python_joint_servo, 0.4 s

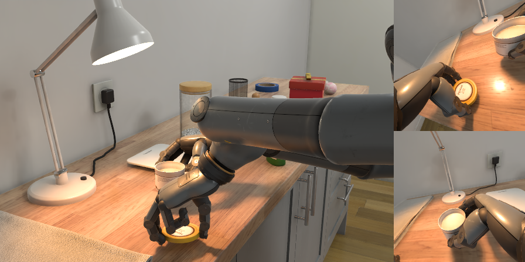R joints -25 12 14 128 5 -47 75, 471 -448 68, 70 28 -65, 42 -90 7, 53, tips 16 4 124, 26 75 125, 6 72 125, -14 43 57. L joints 84 -2 -80 57 -131 61 -107, 507 -279 31, -2 -7 -100, -96 28 0, 61, tips 18 -6 124, 27 -86 125, 6 -81 124, -14 -43 57. Torso joints 664. Camera 720 390 439, -33 -90 -30, -94 35 -1
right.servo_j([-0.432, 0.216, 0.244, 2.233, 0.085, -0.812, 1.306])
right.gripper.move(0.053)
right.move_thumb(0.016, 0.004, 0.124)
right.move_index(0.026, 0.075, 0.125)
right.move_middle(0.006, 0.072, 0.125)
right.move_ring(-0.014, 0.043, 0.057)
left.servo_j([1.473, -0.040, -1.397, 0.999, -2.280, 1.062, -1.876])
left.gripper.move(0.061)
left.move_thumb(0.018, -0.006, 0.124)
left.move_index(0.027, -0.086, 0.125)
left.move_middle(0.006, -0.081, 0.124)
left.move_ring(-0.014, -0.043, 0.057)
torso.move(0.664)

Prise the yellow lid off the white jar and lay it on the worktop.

right.servo_j([-0.411, 0.222, 0.379, 2.152, -0.014, -0.832, 1.468])
right.gripper.move(0.038)
right.move_thumb(0.020, 0.048, 0.116)
right.move_index(0.024, 0.054, 0.119)
right.move_middle(0.006, 0.051, 0.116)
right.move_ring(-0.013, 0.042, 0.057)
left.servo_j([1.449, -0.063, -1.415, 0.963, -2.298, 1.035, -1.873])
left.gripper.move(0.065)
left.move_thumb(0.016, -0.004, 0.124)
left.move_index(0.027, -0.087, 0.125)
left.move_middle(0.006, -0.083, 0.124)
left.move_ring(-0.013, -0.043, 0.057)
